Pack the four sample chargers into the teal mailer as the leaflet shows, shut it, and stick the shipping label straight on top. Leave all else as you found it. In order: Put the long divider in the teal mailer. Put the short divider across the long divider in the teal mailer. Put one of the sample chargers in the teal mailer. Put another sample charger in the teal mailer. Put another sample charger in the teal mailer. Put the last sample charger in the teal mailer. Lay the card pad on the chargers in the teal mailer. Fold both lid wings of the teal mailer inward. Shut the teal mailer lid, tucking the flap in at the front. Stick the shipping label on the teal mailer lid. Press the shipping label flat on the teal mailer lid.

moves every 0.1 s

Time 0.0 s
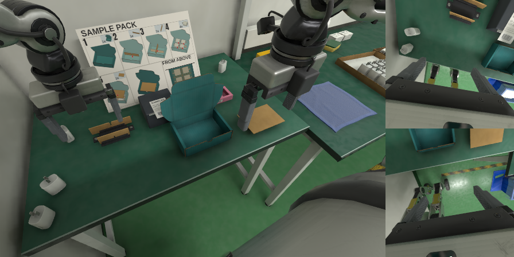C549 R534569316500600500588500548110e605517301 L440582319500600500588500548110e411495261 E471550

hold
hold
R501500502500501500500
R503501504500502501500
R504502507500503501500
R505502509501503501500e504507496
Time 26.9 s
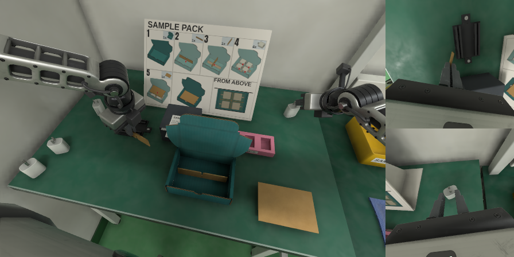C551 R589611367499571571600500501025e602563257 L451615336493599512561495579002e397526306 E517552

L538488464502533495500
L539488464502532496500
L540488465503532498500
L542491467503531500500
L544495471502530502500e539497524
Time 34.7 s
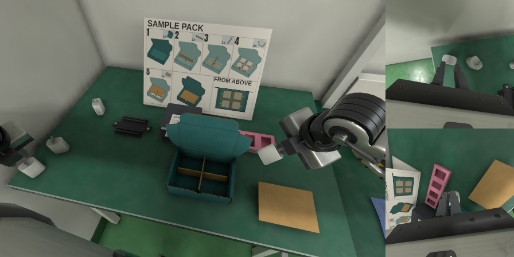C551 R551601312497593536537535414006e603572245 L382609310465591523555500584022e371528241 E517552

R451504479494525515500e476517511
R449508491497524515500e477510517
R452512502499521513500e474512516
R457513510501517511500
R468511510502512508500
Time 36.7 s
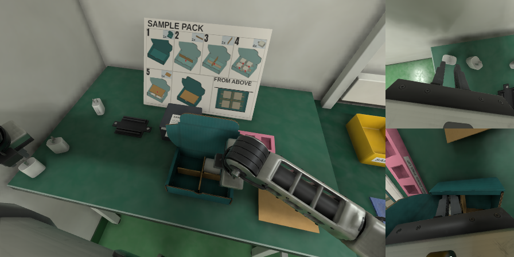C551 R521627312499594535481534408006e580586252 L382609310465591523555500584022e371528241 E517552

R501507502499502495513e498494510
Re498496507
R500500500500500499500
R500500500
hold
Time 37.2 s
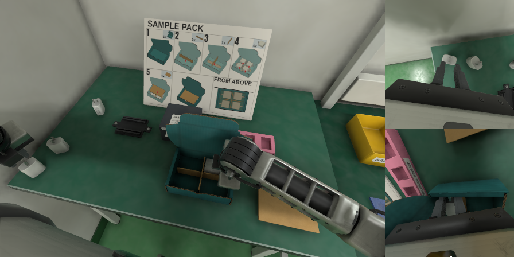C551 R521628313503594534481534408019e579584255 L382609310465591523555500583022e371528241 E517552

hold
R500500500
R500499499 L500501500
R500493497e504495505 L498505501
R500485495e509488510 L495510503
R500475491e512482514 L493516505
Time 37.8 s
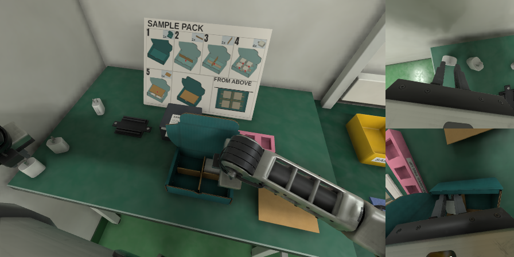C551 R521625312503594535481534408019e581582257 L381612311465591523555500584022e370528242 E517552

R504468486499500500500e517476516 L493519505
R518471482497501500500e526476506 L494516504
R533477479494502501500e533481491 L496511503500500500497
R541480478493502502500 L498505502
R544481479493502501500 L499501500500500500497
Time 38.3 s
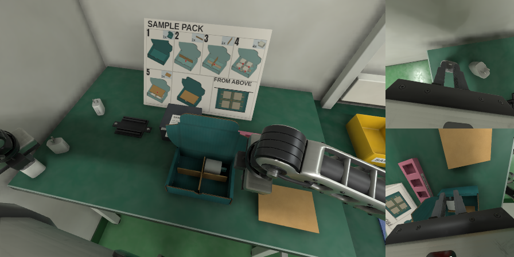C551 R533611302502596528479528406019e596571256 L378619313465591523555500584019e370529247 E517552

R545481481492502501500
R544481481492502501500 L500500500500500500497
R544481481492502501500
R544481481492502501500 L500500500500500500497
R544481481492502501500
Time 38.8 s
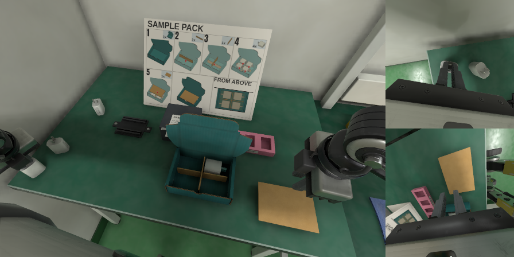C551 R555601292501599515475515404019e614559241 L378619313465591523555500583010e370529247 E517552

R543481481492502501500 L500500500500500500497
R541482482493502501500
R537484484494502500500 L500500500500500500497
R528488488495502500500
R518492492496501500500
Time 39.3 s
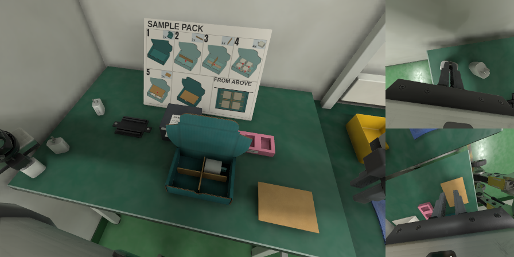C551 R578591282500600502471502404019e623546225 L378619313465591523555500583005e370529248 E517552

R509496496 L500500500500500500507
hold
hold
hold
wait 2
L500491500
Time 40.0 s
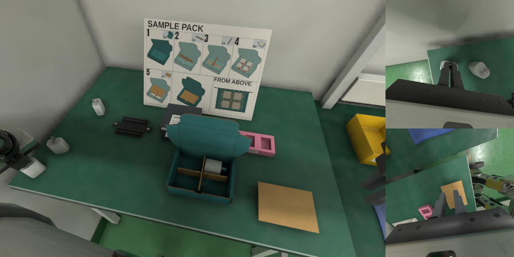C551 R581590281500600500471500404019e623545223 L378619313465591523555500583006e370529247 E517552

L503484500500500499500
L518484498499498495500e500501492
L535487497497497491500e500504501
L547492497496496488500e500504511
L553498497496495486500e500504518
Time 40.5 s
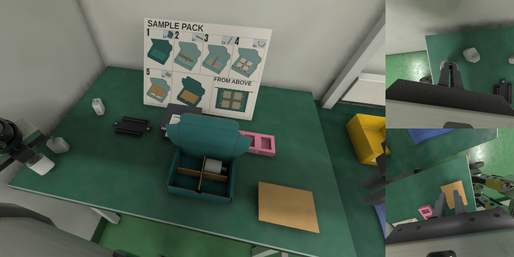C551 R581589281500600500471500404019e623545223 L389612312473594520552497585006e370529247 E517552

L556500497495495485500e501504524
L557499497494495485500e502504528
L556497496493495485500
L556495496493494485500
L555492497493494485500
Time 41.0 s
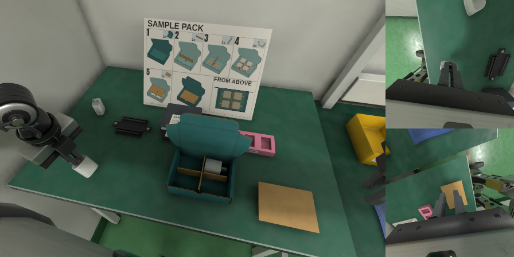C551 R581589281500600500471500404019e623545223 L423611310501600507540493591006e371530262 E517552

L555490497493495485500
L555488496493494485500
L555488496493494485500
L555490496493495486500
L555491496493495487500e517497536
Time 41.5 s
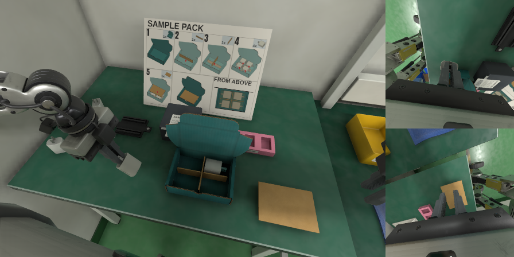C551 R581589281500600500471500404019e623545223 L454605308528596495529497596006e377529280 E517552

L555496495494495487500e520496537
L554502495495495487500
L549508495496496489500
L544512495498497491500
L533512497499498493500
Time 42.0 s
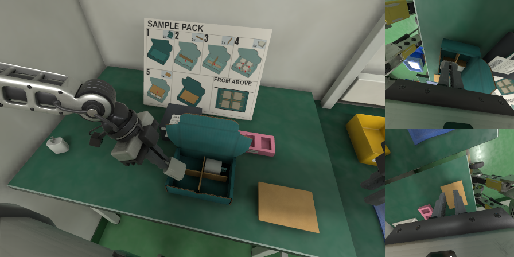C551 R581590281500600500471500404019e623545223 L482607305548587489521501598006e390530299 E517552

L521509498500499495500
L509505499
hold
L500500500
hold
hold
